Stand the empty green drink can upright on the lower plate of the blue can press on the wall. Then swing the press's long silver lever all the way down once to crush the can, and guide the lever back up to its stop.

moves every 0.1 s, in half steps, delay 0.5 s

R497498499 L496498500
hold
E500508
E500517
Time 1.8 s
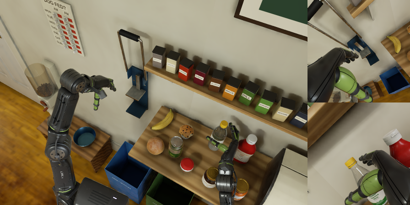C554 R575740385459507591587473541096t515488623i521606624m504606625r487607622l472604602e580799278 L451703402499600499449499414096t515512623i521394624m504394625r487393622l472396602e410717354

E500520
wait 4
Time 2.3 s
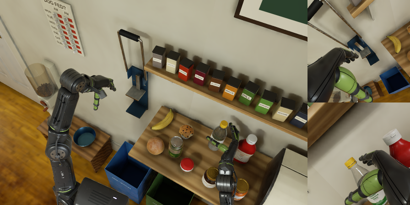C554 R575740385459507591587473541096t515488623i521606624m504606625r487607622l472604602e580799278 L451703402499600499449499414096t515512623i521394624m504394625r487393622l472396602e410717355

hold
hold
hold
L514514496497496493500
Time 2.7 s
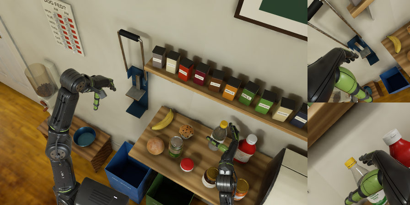C554 R575740385459507591587473541096t515488623i521606624m504606625r487607622l472604602e580799278 L451703402499600499449499414096t515512623i521394624m504394625r487393622l472396602e410717355

L532532493496494484500e431504507
L545546489494492476500e419514524
L555556487492490471500e427524537
L561562485491488469500e440530547
L563562484490488467500e454536554
L562560482490488467500e468540557
L559558481489488468500e478540557
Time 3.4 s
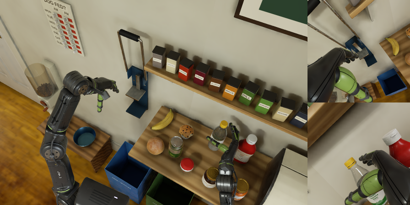C554 R576740385459507591587473541096t515488623i521606624m504606625r487607622l472604602e580799278 L457708401507600497452500412096t515512623i521394624m504394625r487393622l472396602e398718357

L555554481489486468500e485538552
L552550480490486467500e488532538
L547546478490488467500
R497496497 L543542478489488468500
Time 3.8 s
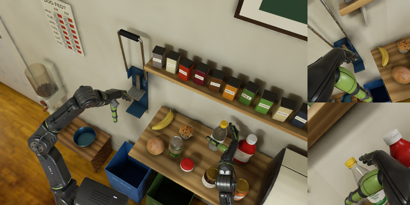C554 R575740385459507591587473541096t515488623i521606624m504606625r487607622l472604602e580799278 L472721398530595492461505408096t515512623i521394624m504394625r487393622l472396602e388726368

L537536475489488468500
L533530475490488467500
L530526474491486469500e499512513
L530526472489486470500
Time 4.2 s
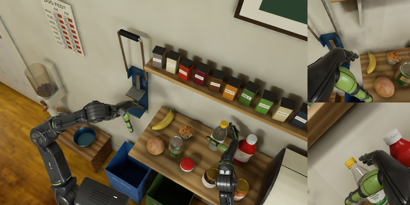C554 R575740385459507591587473541096t515488623i521606624m504606625r487607622l472604602e580799278 L485733394553584490471506404096t515512623i521394624m504394625r487393622l472396602e385733377

L540532472489488470500
L547536473490490472500
L548536480494494481500
L541530489
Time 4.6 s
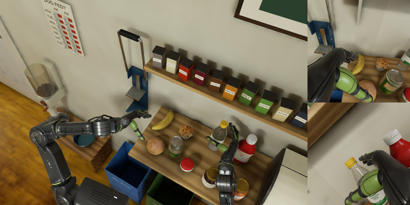C554 R575740385459507591587473541096t515488623i521606624m504606625r487607622l472604602e580799278 L495741388572568490482505402096t515512623i521394624m504394625r487393622l472396602e383735379

L522516495499498498500
L504504498
hold
hold
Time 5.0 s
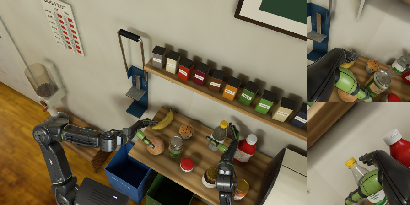C554 R575740385459507591587473541096t515488623i521606624m504606625r487607622l472604602e580799278 L505747383586551492491500400096t515512623i521394624m504394625r487393622l472396602e389734380

hold
hold
L497498499
L496496500
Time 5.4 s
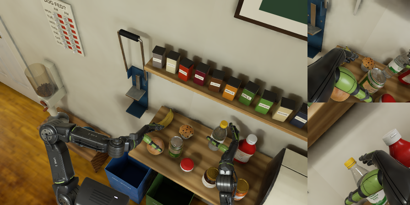C554 R575740385459507591587473541096t515488623i521606624m504606625r487607622l472604602e580799278 L510751382587549493492500400096t515512623i521394624m504394625r487393622l472396602e393734380

hold
hold
hold
L514508496e514494496
L532522493r500503500l500502501e534490499
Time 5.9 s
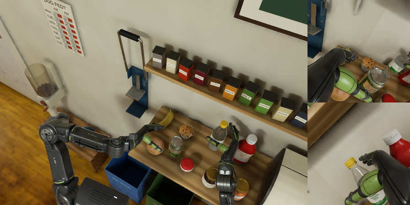C554 R575740385459507591587473541096t515488623i521606624m504606625r487607622l472604602e580799278 L510751382587549493492500400096t515512623i521394624m504394625r487393622l472396602e393734380

L544532492t500495501i500502501m500501500e549492503
L552534493t500496501i500504501m500505500r500504500l500503502e558494504
L552534493499498498500t500495501i500504501r500504500e561498500
L547532493t500495500i500506500m500505500r500505500e556500500
L536524493i500505500m500505500r500505500l500503501
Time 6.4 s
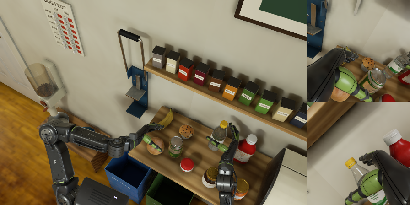C554 R575740385459507591587473541096t515488623i521606624m504606625r487607622l472604602e580799278 L512752382587549493492500400096t515512623i521394624m504394625r487393622l472396602e396733380

L524514496t500496501i500502500m500501500l500503502
L510508498t500491501i500504501m500503500
Lt499500500i500501500
Lt500502499
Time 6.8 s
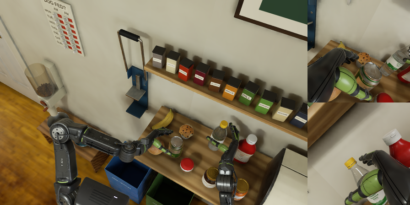C554 R576740385459507591587473541096t515488623i521606624m504606625r487607622l472604602e580799278 L524760380587549494493500400093t515507624i521399625m504398625r488398622l472399604e409732380

Lt500499499i500503499m500506500r500506500l500502501
Lt500489500i500511500m500512500r500512500l501507503
Lt500488500i500512500m500512500r500512500l501508503
Lt500488500i500512500m500512500r500512500l501510503
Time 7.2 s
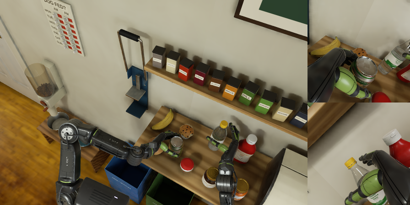C554 R575740385459507591587473541096t515488623i521606624m504606625r487607622l472604602e580799278 L529763379587549494493500400082t515499625i521404626m504402625r488402622l472402606e413732380

Lt500497500i500501500m500501500r500505500l500508501
Lt500493500i500502500m500500499l500506500
Lt500486499i500504500m500501499
Lt500486499i500506500
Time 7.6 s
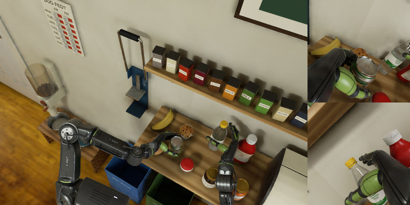C554 R575740385459507591587473541096t515488623i521606624m504606625r487607622l472604602e580799278 L529763379587549494493500400069t515495624i521411625m504411625r488411622l472406607e413732380

Lt500485499i500508500m500506500l500502500
Li500509500m500507500l500503500
hold
hold
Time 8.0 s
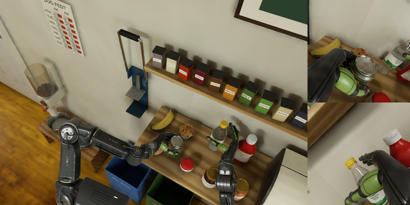C554 R575740385459507591587473541096t515488623i521606624m504606625r487607622l472604602e580799278 L529763379587549494493500400061t516491625i521416625m504414625r488416622l473416609e413732380

R496494500 L497494499m500505499
R496482500e500486500 L497484499e502486499
R496468500e500470500 L496468500e502468499
R497454499e500458500 L496454500e500458500
R497446499e500454504 L496448500e499456498
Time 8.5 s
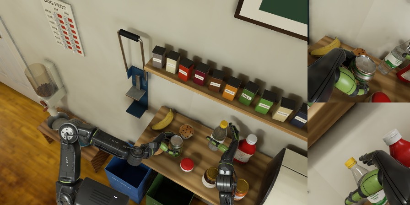C554 R575740385459507591587473541096t515488623i521606624m504606625r487607622l472604602e580799278 L529763379587549494493500400058t516490624i521417626m504415625r487416622l473420609e413732380

R497448499e500454504 L497448499t499485498r500502500e501458497
R495456498e500460500 L497456499e502460499
R497458499e500460500 L497460499e503460501
R497456499e500458500 L497458499e503460501
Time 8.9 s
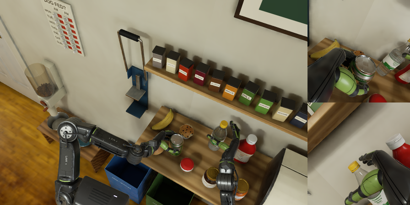C554 R575734385459507591587473541096t515488623i521606624m504606625r487607622l472604602e580793279 L529757379587549494493500400058t516490624i521417626m504415625r487416622l473420609e413727380

R496458500e499460498 L497458499e503460501
R496458500e500460500 L495458498e500460500
R497462497e499462498 L495462498e500460500
R497472497e500470494 L496472500e503464503
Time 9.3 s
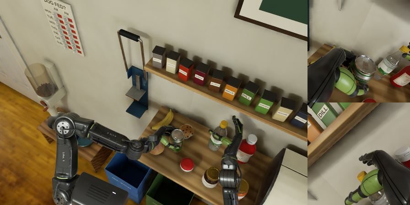C554 R575724385459507591587473541096t515488623i521606624m504606625r487607622l472604602e580783279 L529747380587549494493500400058t515490624i521417626m504415625r487416622l473420609e413717380

Re501484491 L497488499
hold
R496498500
hold
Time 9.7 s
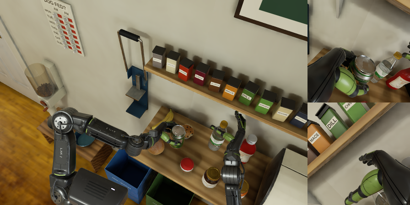C554 R575715385459507591587473541096t515488623i521606624m504606625r487607622l472604602e580774279 L529738379587549494493500400058t515490624i521417626m504415625r487416622l473420609e413708380

hold
L482476503500494500500
L465460510500486500500
L445464523500480500500
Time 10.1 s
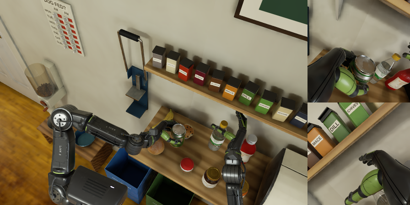C554 R576714385459507591587473541096t515488623i521606624m504606625r487607622l472604602e580772278 L529737379587549494493500400058t515490624i521417626m504415625r487416622l473420609e413706380

L429478539500474500500e454488489
L420498553500472500500e452494494
L419516560500472500500e453508507
L421530560500472500500e461528525
